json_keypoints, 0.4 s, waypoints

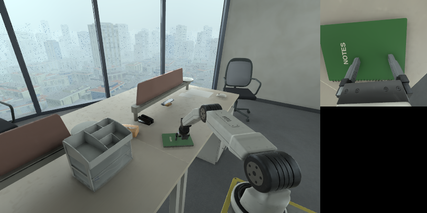R 586 -470 27, 28 -30 -91, -74 -67 0, 68. Camera 162 405 729, 52 -74 -43, -82 -57 0
{"arm": {"points": [552.1, -433.1, 136.7, 617.9, -440.1, 27.4, 553.1, -499.3, 27.4]}}

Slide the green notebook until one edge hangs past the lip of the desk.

{"arm": {"points": [540.9, -442.4, 129.4, 584.4, -419.8, 11.3, 533.6, -491.6, 11.6]}}
